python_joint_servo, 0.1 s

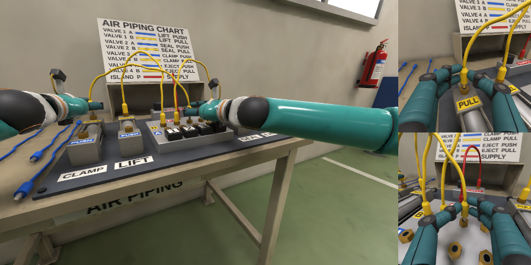R joints 41 52 -29 103 -16 -27 156, 668 -232 89, 96 24 -12, 25 -96 7, 8, tips 0 -12 144, 12 12 146, -12 14 147. L joints 66 28 -38 77 -16 -30 149, 768 59 109, 95 -29 -12, -30 -95 -7, 8, tips 0 12 144, 12 -12 146, -12 -14 146. Torso joints 421. Base. Head -25 20. Camera 186 -39 194, 85 -40 -34, -42 -91 0
right.servo_j([0.719, 0.910, -0.501, 1.802, -0.278, -0.476, 2.724])
right.gripper.move(0.008)
right.move_thumb(0.000, -0.012, 0.144)
right.move_index(0.012, 0.012, 0.146)
right.move_middle(-0.012, 0.014, 0.147)
left.servo_j([1.147, 0.497, -0.657, 1.344, -0.280, -0.525, 2.592])
left.gripper.move(0.008)
left.move_thumb(0.000, 0.012, 0.144)
left.move_index(0.012, -0.012, 0.146)
left.move_middle(-0.012, -0.014, 0.146)
torso.move(0.421)
base.move(0.000, 0.000, 0.000)
head.move(-0.435, 0.348)

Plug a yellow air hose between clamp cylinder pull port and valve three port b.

right.servo_j([0.700, 0.877, -0.470, 1.788, -0.269, -0.456, 2.677])
right.gripper.move(0.000)
right.move_thumb(0.000, 0.009, 0.134)
right.move_index(0.012, -0.005, 0.139)
right.move_middle(-0.012, -0.004, 0.140)
left.servo_j([1.131, 0.474, -0.627, 1.332, -0.290, -0.508, 2.566])
left.gripper.move(0.000)
left.move_thumb(0.000, -0.007, 0.134)
left.move_index(0.012, 0.003, 0.139)
left.move_middle(-0.012, 0.002, 0.139)
torso.move(0.420)
head.move(-0.435, 0.347)
